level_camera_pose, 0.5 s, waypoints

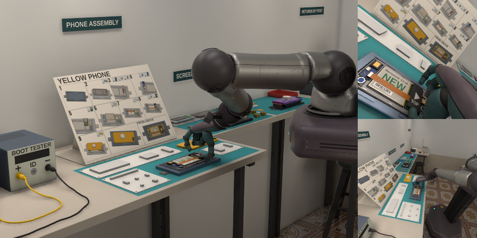R 57 503 1569, -14 99 9, -72 -17 68, 33, tips 15 15 112, 16 82 114, 6 45 65, -10 42 57, -22 41 52. Camera 525, 0 24 97, 100 0 0
R514626642486599509428483568033t500500500i500500500m500500500r500500500l500500500

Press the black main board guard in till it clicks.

R515622642489599507428487568037t500496501m500500506r500500502l500500503
